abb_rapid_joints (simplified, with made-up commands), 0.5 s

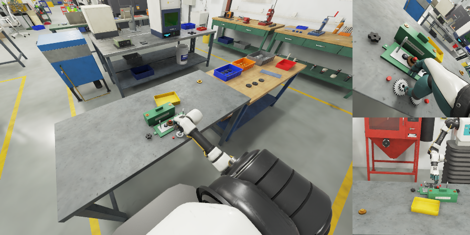R joints -1 26 106 22 -67 8, 449 -352 57, 1 1 -100, 100 0 1, 36, tips 15 21 124, 24 72 125, 7 72 125, -10 40 66, -21 39 60. Torso joints 457. Base. Head -36 47. Camera 54 -51 709, 55 -39 -74, -58 -81 0
MoveAbsJ [-0.5,26.2,105.9,22.4,-66.7,7.7], v10, fine, tool0;
g_MoveTo 35.6;
Set_thumb [14.9,21.4,124.1];
Set_index [24.0,72.2,125.5];
Set_middle [6.7,71.9,125.1];
Set_ring [-9.7,39.9,66.0];
Set_little [-21.1,38.7,59.8];
Set_torso [457.0];
Set_base [0.0,0.0,0.0];
Set_head [-35.5,47.3];

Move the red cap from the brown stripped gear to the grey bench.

MoveAbsJ [18.1,18.4,89.2,18.4,-70.1,-0.3], v200, fine, tool0;
g_MoveTo 35.9;
Set_thumb [14.6,21.1,124.2];
Set_index [24.0,72.6,125.5];
Set_ring [-9.8,39.9,65.9];
Set_little [-20.8,38.6,59.9];
Set_base [0.1,0.0,0.0];
